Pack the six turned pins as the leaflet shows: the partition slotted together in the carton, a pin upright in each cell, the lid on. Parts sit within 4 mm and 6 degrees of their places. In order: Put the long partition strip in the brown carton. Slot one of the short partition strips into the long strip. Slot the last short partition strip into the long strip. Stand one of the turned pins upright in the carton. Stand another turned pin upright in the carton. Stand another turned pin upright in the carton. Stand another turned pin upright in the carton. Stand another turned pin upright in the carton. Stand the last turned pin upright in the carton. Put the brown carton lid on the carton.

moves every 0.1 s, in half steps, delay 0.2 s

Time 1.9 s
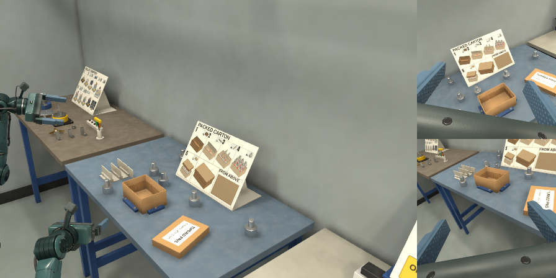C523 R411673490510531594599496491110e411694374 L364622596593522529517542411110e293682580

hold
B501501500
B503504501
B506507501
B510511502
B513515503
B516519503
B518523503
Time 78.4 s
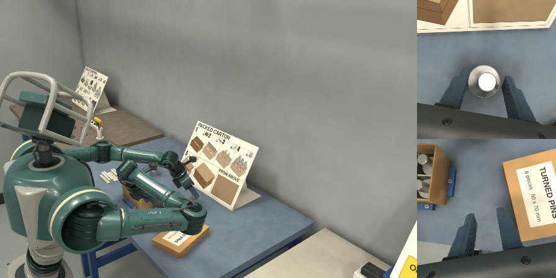C523 R448705564528587541582500443029e489673495 L488726615547586520540499408046e388676617

hold
L500500500500500500467
hold
hold
hold
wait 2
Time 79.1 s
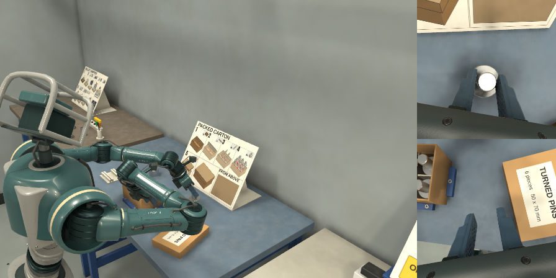C523 R448705564528587541582500443029e489673495 L488726615547586520540499408024e388676617

hold
L500486500
L498468502
L482436501
L455414503500498498500
L425408502500496498500
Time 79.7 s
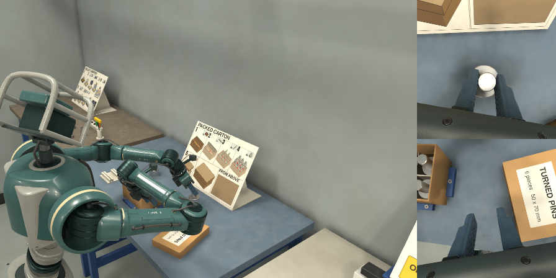C523 R448705564528587541582500443029e489673495 L487722615546586520540499408023e388675618

L402420504500494498500
L388438506500494500500
L379454507500492500500
L375468506500492500500e393480525
L373480506500494500500e384482518
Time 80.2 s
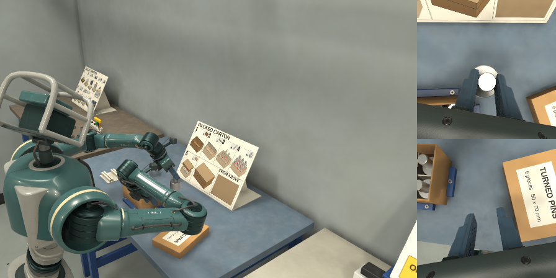C523 R448705564528587541582500443029e489673495 L465704616546586522544499410023e371668627

L375492506500494500500e379484509
L380506505500494502500
L400514502
L429514501500498500500
L462510500
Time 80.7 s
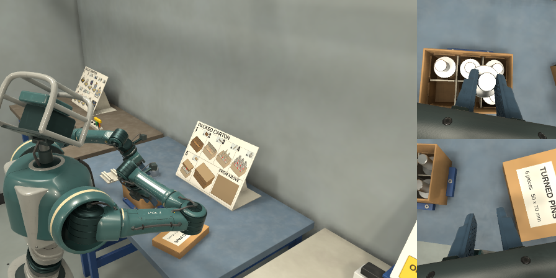C523 R448705564528587541582500443029e489673495 L433702618544587524549499413023e342664630

L484502499
L496498499
hold
hold
L498502498
L498512498502500500500
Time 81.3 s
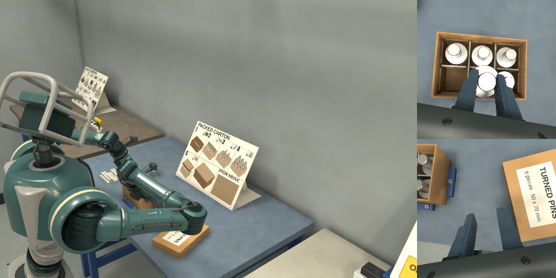C523 R448705564528587541582500443029e489673495 L426704618544587524550499413023e331663629

L496524497
L498528498
L498532500
L500532500
L500532498
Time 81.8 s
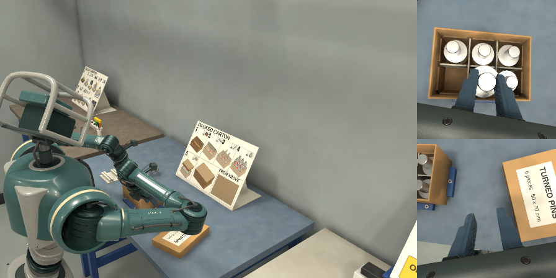C523 R448705564528587541582500443029e489673495 L426708618544587525549500413023e330665628

L500532498
L498534498
L498534500
L500534500
L500532498
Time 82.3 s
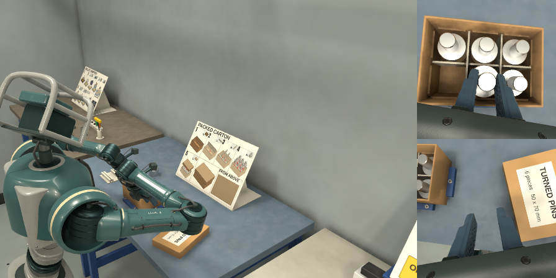C523 R448705564528587541582500443029e489673495 L426718618544587525549500413023e330668628

L498520498
L498508498
hold
hold
L500498500500500500500
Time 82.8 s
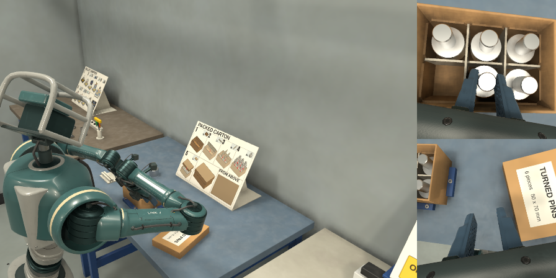C523 R448705564528587541582500443029e489673495 L426725618545586525550500413023e330670627

hold
hold
hold
L500496500
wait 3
L500500500500500500510
L500500500500500500506
hold
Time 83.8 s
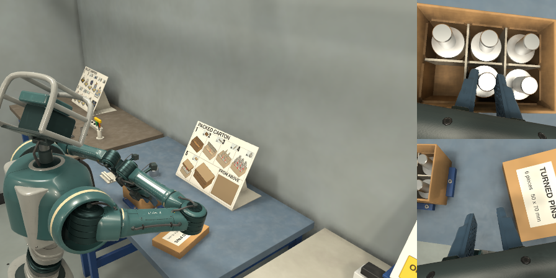C523 R448705564528587541582500443029e489673495 L426725618544586525550500413023e330671628

L498492498
L496478497500500502500
L498456510500498502500
L502438527
L505440559500488500500
